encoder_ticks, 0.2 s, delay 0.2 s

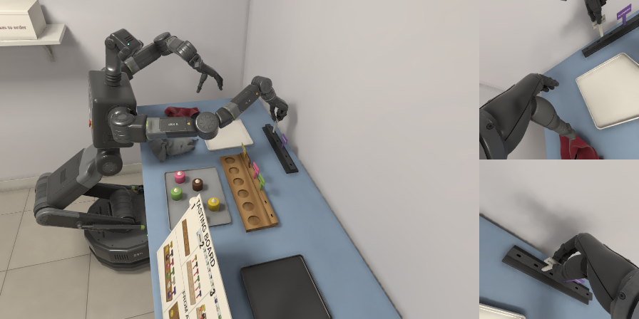R joints 102 21 -56 45 48 -80 25, 761 -253 953, 0 0 -100, 99 -15 0, 0, tips 14 40 124, 24 53 125, 5 53 126, -10 42 56, -22 42 51. L joints 123 17 -79 99 76 -98 80, 504 -8 1021, 0 0 -100, -100 0 0, 96, tips 15 12 123, 21 -106 124, 4 -106 125, -13 -107 122, -28 -104 102. Torso joints 158. Base. Camera 42 -1312 1770, 34 67 -66, 91 -40 7
3207,2288,1408,2560,2600,1141,2336,0,14,40,124,24,53,125,5,53,126,-10,42,56,-22,42,51,3444,2239,1149,3180,2911,928,2960,96,15,12,123,21,-106,124,4,-106,125,-13,-107,122,-28,-104,102,158,0,0,2048

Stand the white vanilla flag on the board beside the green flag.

3178,2403,1413,2691,2636,1113,2338,0,17,60,116,22,44,121,5,43,121,-11,42,56,-21,42,51,3443,2239,1148,3180,2910,928,2960,96,15,12,123,21,-106,124,4,-106,125,-13,-107,122,-28,-104,102,159,0,0,2048
